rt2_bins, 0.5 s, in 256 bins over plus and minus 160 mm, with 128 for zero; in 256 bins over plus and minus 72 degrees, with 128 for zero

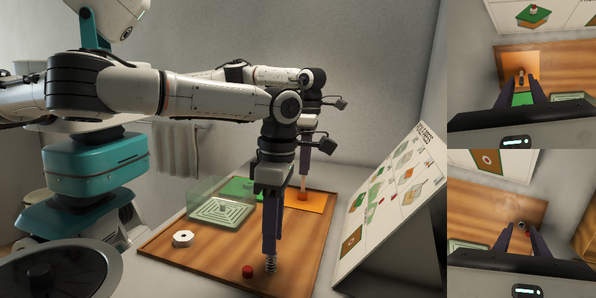R 578 -128 75, 0 0 -100, 0 -100 0, 45. L 595 227 110, 0 0 -100, 0 -100 0, 36. Base. Camera 672 -618 390, -36 90 -26, 93 37 0

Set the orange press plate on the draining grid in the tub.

0 128 128 128 128 128 128 166 128 128 123 128 128 128 254 128 128 128
